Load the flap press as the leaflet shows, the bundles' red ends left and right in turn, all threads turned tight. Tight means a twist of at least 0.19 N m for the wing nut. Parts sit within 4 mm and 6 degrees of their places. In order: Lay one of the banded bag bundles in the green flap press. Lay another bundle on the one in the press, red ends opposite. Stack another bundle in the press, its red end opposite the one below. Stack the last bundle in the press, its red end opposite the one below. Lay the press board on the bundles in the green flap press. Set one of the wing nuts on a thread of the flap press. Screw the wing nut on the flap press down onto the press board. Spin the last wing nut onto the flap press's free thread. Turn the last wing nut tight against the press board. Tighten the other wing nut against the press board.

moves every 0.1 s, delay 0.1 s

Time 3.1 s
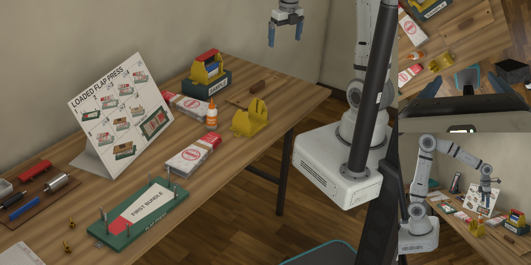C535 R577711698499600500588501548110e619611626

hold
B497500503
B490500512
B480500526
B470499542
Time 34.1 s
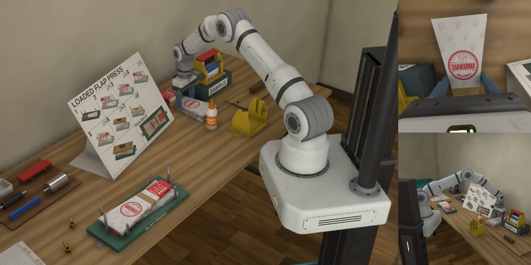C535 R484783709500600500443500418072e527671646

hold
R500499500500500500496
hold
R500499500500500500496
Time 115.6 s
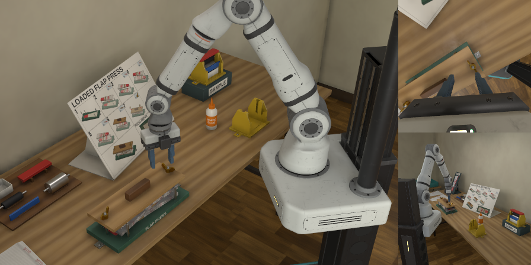C535 R468755568500600500581500559050e525623569

R472501466500442500500
R473500467500442500500
R473500467500442500500
R473501467500443500500
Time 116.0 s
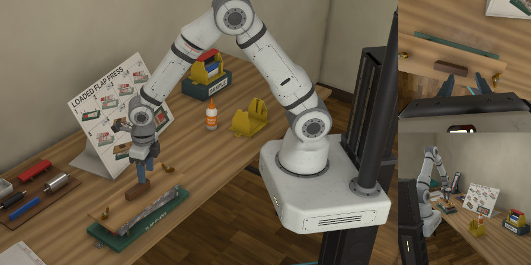C535 R457755554500600500510500599050e519628562

R473501467499443500500
R473500467499442500500
R473500467500442500500
R473500466500442500500
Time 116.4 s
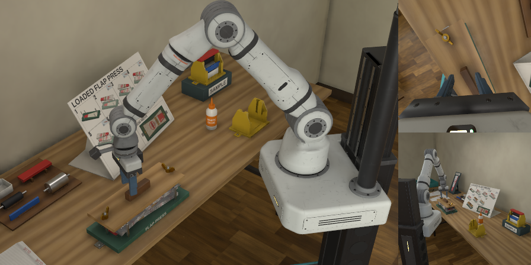C535 R447756542500600500442500581050e514632557

R474501467500443500500
R475500470500447500500
R479500474500454500500
R485500481499465500500
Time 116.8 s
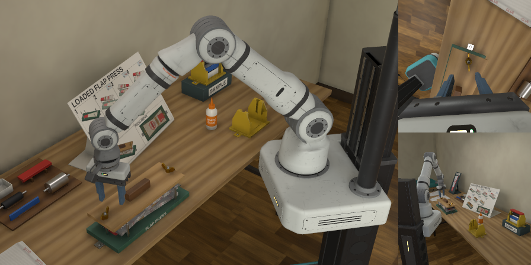C535 R437756528500600501401500516050e508639550

R490500488499476500500
R494500494500488501500
R498500497
hold
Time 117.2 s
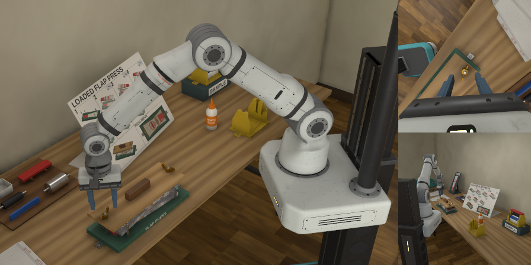C535 R433756524500600500401500486050e505643547

R500499500500500500500
hold
hold
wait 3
R500509500500503500489
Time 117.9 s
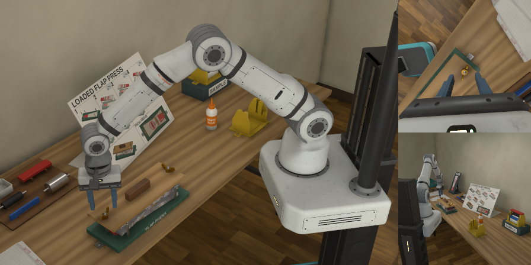C535 R433756523500600500401500486050e505643546

R501518500500505500486
R501522500
R500518500
R500511501
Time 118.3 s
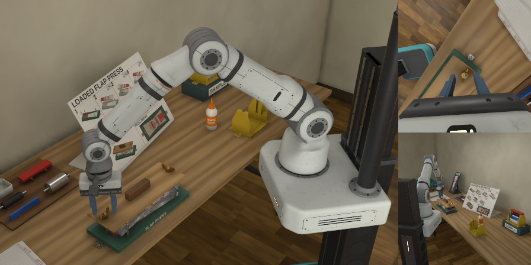C535 R433763523500600500400500491036e502647545

hold
R500500500
R501499500500500500464
hold
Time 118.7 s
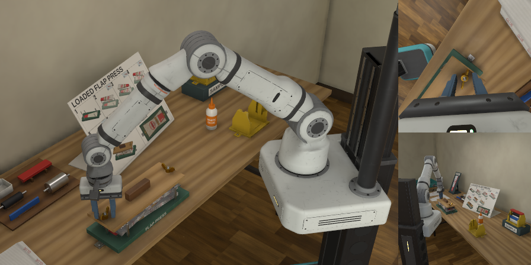C535 R433765524500600500400500491036e502647545

R500500500
hold
hold
hold
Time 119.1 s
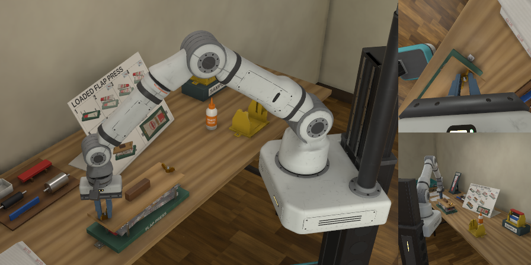C535 R433765524500600500400500491016e502647545

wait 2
R501500500500523500504
R501500500499545500500
R501500500499556500500
R501500500500557500500
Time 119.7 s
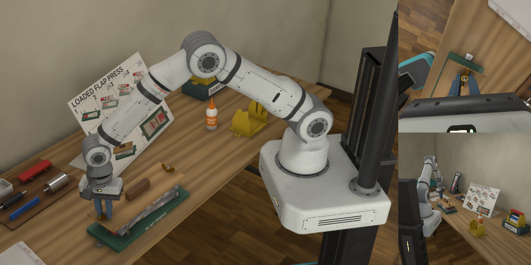C535 R433765524500600500402500521016e502647546

R501500500500557500500
R501500500500553500500
R501500500500534500500
R501500500500514500500
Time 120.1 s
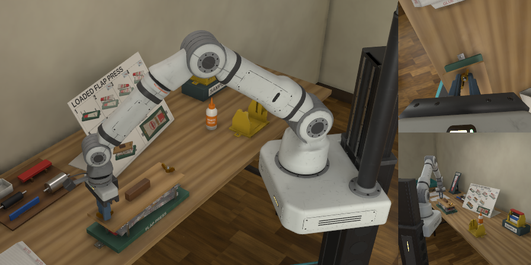C535 R433765524500600500447500585016e502647546

hold
hold
R501500500500522500500
R501500500500545500500
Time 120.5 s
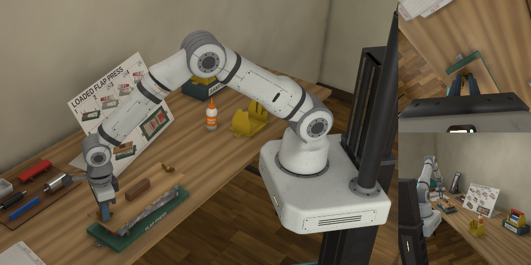C535 R433765524500600500460500592016e502647546

R501500500500555500500
R501500500500556500500
R501500499500557500500
R501500499500553500500
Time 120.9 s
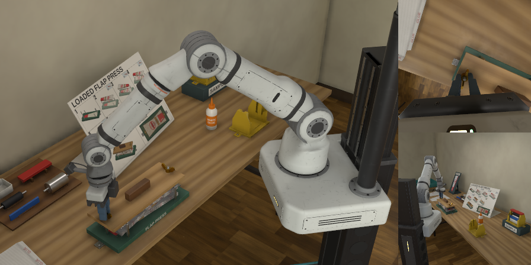C535 R433765524500600500536500593016e502647545

R501500499500534500500
R501500499499514500500
hold
hold
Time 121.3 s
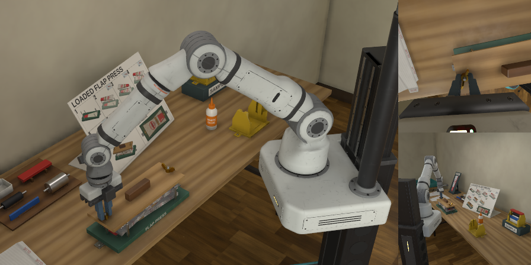C535 R433765524500600500571500571016e502647546

R501500499500522500500
R501500499500544500500
R501500499500555500500
R501500499500557500500
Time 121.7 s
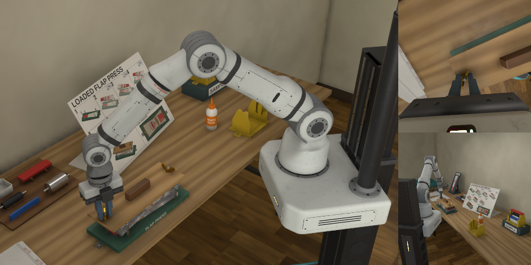C535 R433765524500600500593500538016e502647546

R501500499500557500500
R500500500500553500504
R501500501500534500500
R501500500500514500500
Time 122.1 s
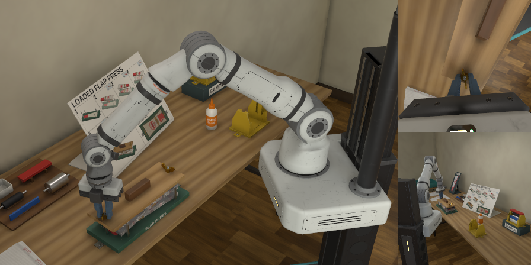C535 R433765524500600500593500463017e502647546

hold
R501500500500500500500
hold
hold
R501500500500524500500
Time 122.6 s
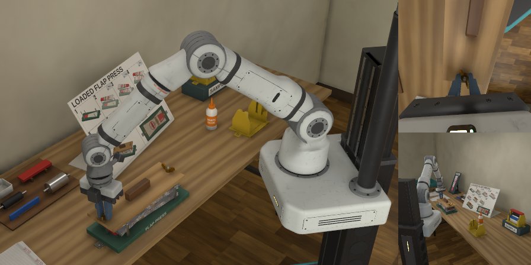C535 R433765524500600500591500457016e502647546

R501500500500545500500
R501500500500536500500
R501500500500515500504
R501500500500506500504
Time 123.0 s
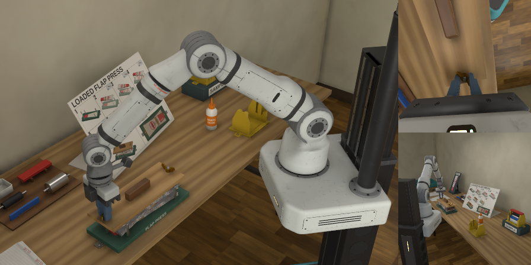C535 R433765524500600500566500425021e502647545

hold
R501500500500503500504
hold
hold
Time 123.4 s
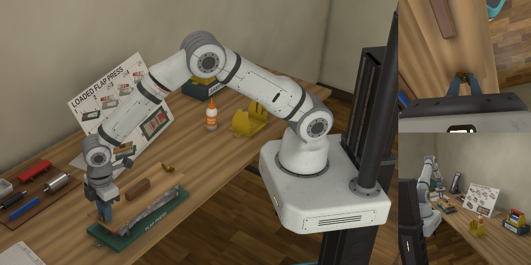C535 R433765524500600500565500424021e502647545

R501500500500495500500
R501500500500488500500
R501500500500484500500
R501500500500485499504
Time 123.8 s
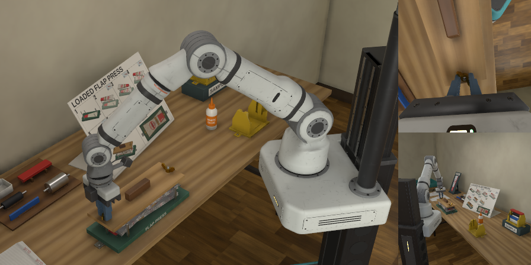C535 R433765524500600500575500434018e502647545

R501499500500490499504
hold
R500500499500498500504
hold
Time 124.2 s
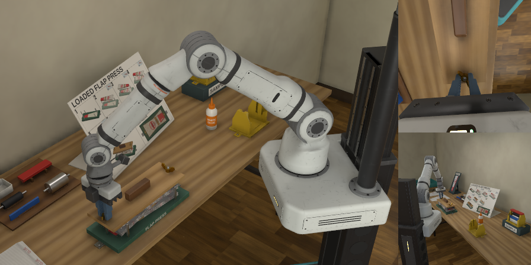C535 R433765524500600500580500440017e502647545

hold
hold
R500501499500495500500
R500503499500491500500
hold
